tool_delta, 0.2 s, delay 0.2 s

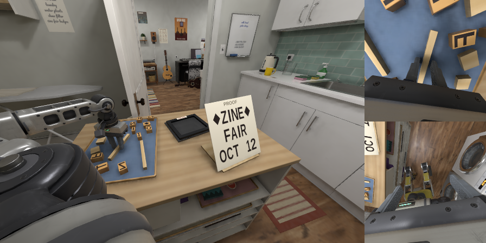R 299 -17 -21, 0 100 0, 71 0 -71, 110. L -294 387 415, -1 100 0, -99 -1 10, 26. Base. Head 45 32. Camera 412, 0 52 85, 100 0 0

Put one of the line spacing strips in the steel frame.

L500500500501500500482 E500500
